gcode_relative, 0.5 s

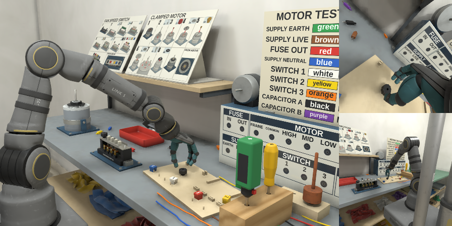R 507 -85 50, 0 0 -100, 97 -23 0, 35, tips 13 16 104, 20 63 105, 5 63 105. Base. Camera -135 -810 442, 61 76 -23, 78 -63 0

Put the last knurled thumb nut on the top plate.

G91 G1 X0.0 Y0.6 Z-12.8 A0.0 B0.0 C0.0 S35.1
